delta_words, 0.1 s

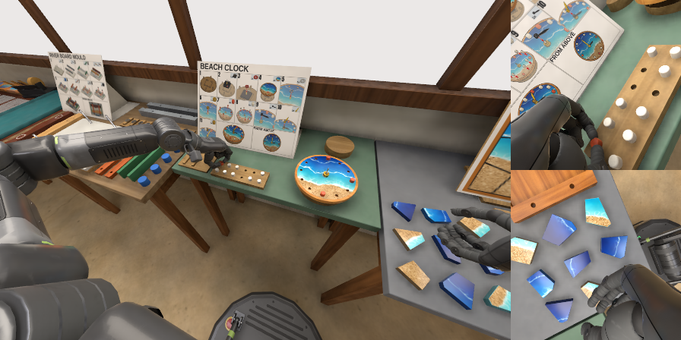R 383 352 146, -6 61 79, 4 79 -61, 20, tips 15 30 125, 21 65 125, 4 65 125, -13 65 121, -27 67 109. L -154 459 434, 3 100 3, -77 4 -64, 1, tips 18 -34 106, 18 -58 108, 6 -44 65, -10 -40 58, -22 -40 53. Base. Camera 1251, -5 75 65, 100 7 0

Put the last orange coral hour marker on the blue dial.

R right 0 open 1t500500500i500500500m500500500r500500500l500500500 L up 1 close 1t500497498i500503498m500500500r500499499l500500499 B500500500
